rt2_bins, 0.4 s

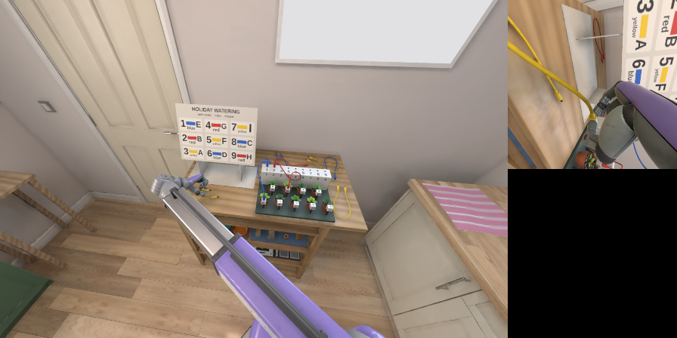R 486 586 1029, 19 -66 -73, 94 33 -6, 0, tips 17 38 103, 19 60 104, 7 32 71, -8 28 64, -17 31 56. Base. Head 18 43. Camera 34 200 1686, 70 23 -68, 31 -95 0

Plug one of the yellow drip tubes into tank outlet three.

0 118 136 193 166 166 150 255 129 134 123 130 121 124 128 128 128 128 129 127 128 128 128 128 128 128 128 128
